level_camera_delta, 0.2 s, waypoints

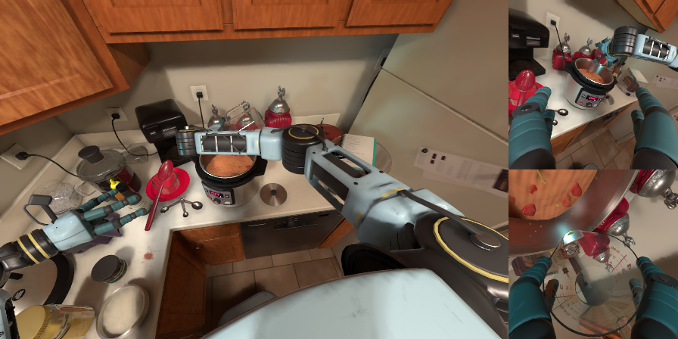R -77 412 534, 47 45 76, -58 -48 65, 112, tips 19 -65 130, 19 67 130, -19 63 131, -19 -62 132. L -326 380 217, 53 30 80, 82 -41 -39, 112, tips 19 66 131, 19 -66 131, -19 -66 131, -19 66 131. Base. Head -25 49. Camera 729, 0 76 65, 100 0 0

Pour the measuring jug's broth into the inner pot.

R497501498506500493491t499519504i501468506m501465504r501534503 L500500500500500500500 B500500500
